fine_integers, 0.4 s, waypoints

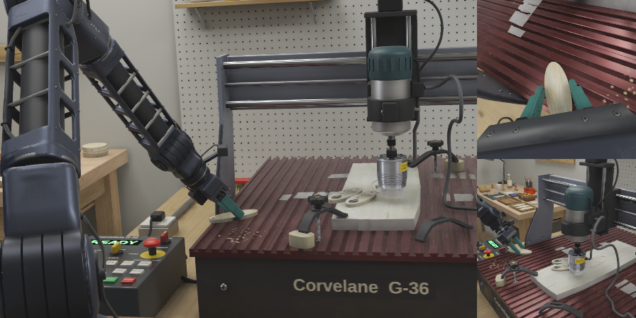R 206 729 19, 51 42 -75, 63 -78 0, 48. Camera 649 -1023 527, -23 95 -21, 97 22 -6
20639,72872,1869,-25816,-9141,-9680,4844

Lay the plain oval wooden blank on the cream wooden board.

20991,73029,3545,-25724,-9409,-9710,3800
